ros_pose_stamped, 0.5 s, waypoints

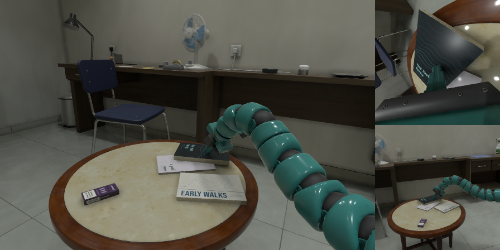R 935 -144 501, 62 11 -78, -75 -20 -63, 0. Camera 220 160 852, 91 -28 -30, -28 -96 3
pose: {position: {x: 0.9354, y: -0.1439, z: 0.5009}, orientation: {x: -0.743, y: 0.579, z: -0.224, w: 0.250}}
gripper: {position: 0.0000}

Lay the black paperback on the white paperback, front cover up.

pose: {position: {x: 0.8823, y: -0.1994, z: 0.4982}, orientation: {x: -0.761, y: 0.598, z: -0.169, w: 0.187}}
